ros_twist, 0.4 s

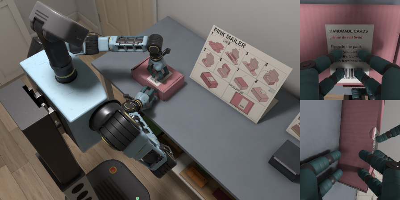R 430 50 844, 86 27 -42, 40 13 91, 28, tips 18 -22 131, 19 22 131, -19 21 131, -19 -22 131. L 515 89 886, 8 1 -100, 7 -100 0, 24, tips 19 20 131, 19 -20 131, -19 -17 130, -19 15 130. Base. Camera -136 -646 1981, 38 47 -80, 75 -66 -4

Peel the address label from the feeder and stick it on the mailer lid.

right_twist: {linear: {x: -0.044, y: -0.071, z: 0.059}, angular: {x: 0.00, y: 0.00, z: 0.06}}
right_gripper: {position: 0.050}
right_thumb: {thumb_x: 0.000, thumb_y: -0.030, thumb_z: 0.000}
right_index: {index_x: 0.000, index_y: 0.027, index_z: 0.000}
right_middle: {middle_x: 0.000, middle_y: 0.037, middle_z: 0.001}
right_ring: {ring_x: 0.000, ring_y: -0.027, ring_z: 0.000}
left_twist: {linear: {x: -0.016, y: 0.011, z: 0.055}, angular: {x: 0.00, y: 0.00, z: 0.00}}
left_gripper: {position: 0.041}
left_thumb: {thumb_x: 0.000, thumb_y: 0.026, thumb_z: 0.000}
left_index: {index_x: 0.000, index_y: -0.027, index_z: 0.000}
left_middle: {middle_x: 0.000, middle_y: -0.038, middle_z: -0.002}
left_ring: {ring_x: 0.000, ring_y: 0.041, ring_z: 0.000}
cmd_vel: {linear: {x: 0.000, y: 0.000}, angular: {z: 0.000}}
